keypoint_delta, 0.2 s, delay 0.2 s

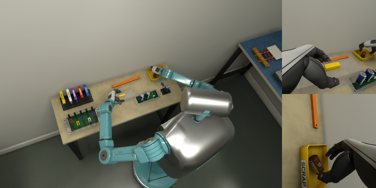R 298 1467 966, 26 87 42, -85 0 53, 53, tips 15 13 125, 24 80 126, 6 81 125. L 14 1364 674, 65 71 28, 39 -1 -92, 50, tips 14 -15 124, 20 -80 125, 3 -80 125. Base. Camera 1536, 10 88 46, 99 -11 0

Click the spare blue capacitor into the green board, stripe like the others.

R531464477485511499463515474t500500500m500500500 L500500500494499513506499486t503462489i500526494m501514497 B500500500
